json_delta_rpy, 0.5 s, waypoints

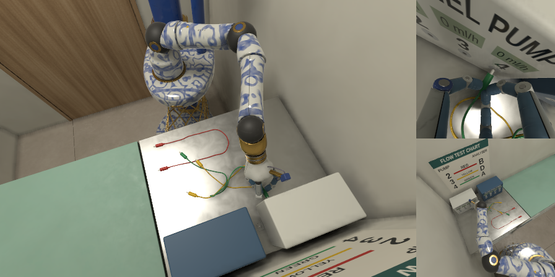R 633 372 33, 51 24 -83, 34 -94 -6, 6, tips 0 -14 133, 3 9 131, -8 5 132. Base. Camera 761 218 731, -43 -4 -90, 0 100 -4

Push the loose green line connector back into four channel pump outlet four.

{"arm": {"position": {"x": 3.9, "y": 1.5, "z": 5.6}, "rotation": {"roll": 1.5, "pitch": -3.8, "yaw": 0.0}, "grip": 0.00, "thumb": {"thumb_x": 0.0, "thumb_y": 13.1, "thumb_z": -8.1}, "index": {"index_x": -8.2, "index_y": -12.0, "index_z": -10.0}, "middle": {"middle_x": 11.9, "middle_y": -8.0, "middle_z": -9.9}}}
